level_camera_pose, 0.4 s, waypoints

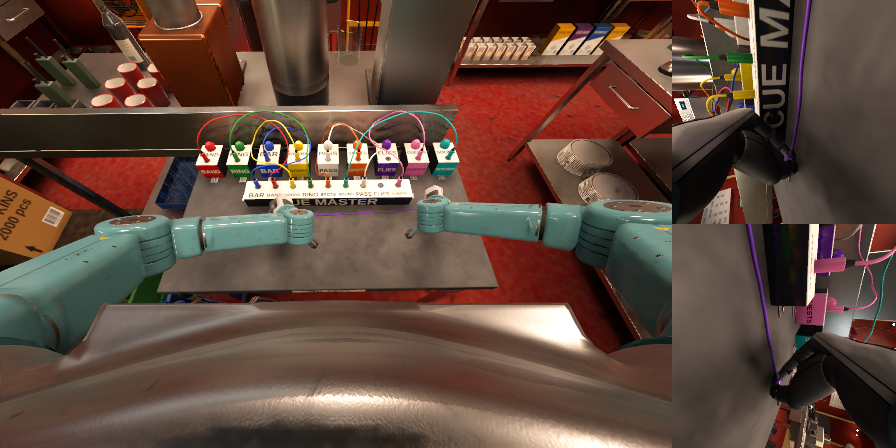R 340 598 376, 70 71 6, -8 0 100, 3, tips 15 35 124, 16 61 125, 6 45 65. L -204 599 346, -71 71 5, -7 1 -100, 1, tips 15 -35 124, 16 -59 125, 6 -44 65. Base. Head 0 62. Camera 611, 0 88 47, 100 0 0
R585649344570571506492500600003t500500500i500500500m500500500 L449650337429571505493501400001t500500500i500500500m500500500 B500500500 E500500

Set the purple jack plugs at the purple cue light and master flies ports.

R584644343568573506492500600000t500504500i501495499 L449644336432573504493500400000t501491497i501509497m500499498 E500499
